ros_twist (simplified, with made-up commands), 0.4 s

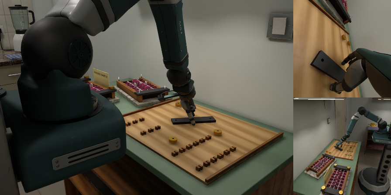R 609 212 845, 24 -24 -94, 70 72 0, 44, tips 15 7 124, 15 87 125, 6 44 74. Base. Camera -66 -448 1254, 54 78 -33, 82 -57 -1

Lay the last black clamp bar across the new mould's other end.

twist: {linear: {x: -0.004, y: 0.000, z: 0.001}, angular: {x: -0.35, y: -0.48, z: 0.53}}
gripper: {position: 0.043}
thumb: {thumb_x: 0.000, thumb_y: 0.000, thumb_z: 0.000}
index: {index_x: 0.000, index_y: 0.000, index_z: 0.000}
middle: {middle_x: 0.000, middle_y: 0.000, middle_z: 0.000}
cmd_vel: {linear: {x: 0.000, y: 0.000}, angular: {z: 0.000}}
